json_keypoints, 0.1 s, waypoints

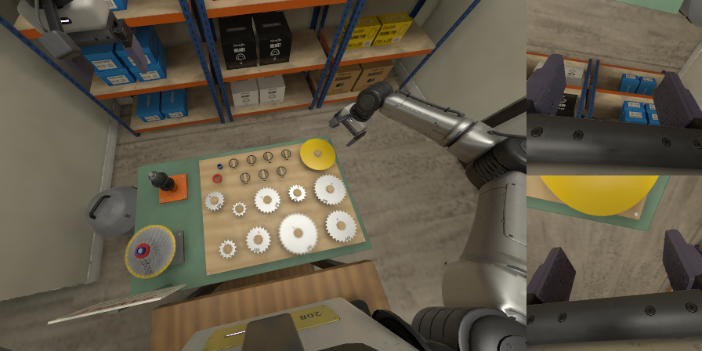R 551 -390 109, 1 13 -99, 92 39 6, 94. L 589 214 443, 0 0 -100, 0 100 0, 94. Base. Camera 215 -11 685, 35 -7 -93, -19 -98 0
{"right": {"points": [549.6, -406.4, 227.7, 498.1, -412.6, 105.4, 602.9, -368.3, 112.2]}, "left": {"points": [589.5, 213.6, 563.0, 589.5, 270.6, 443.0, 589.5, 156.6, 443.0]}, "base": [0.0, 0.0, 0.000]}

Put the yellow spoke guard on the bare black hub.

{"right": {"points": [547.5, -411.5, 226.5, 486.7, -411.1, 108.4, 593.8, -372.2, 108.4]}, "left": {"points": [589.6, 213.6, 563.0, 589.5, 270.6, 443.0, 589.6, 156.6, 443.0]}, "base": [0.0, 0.2, 0.000]}
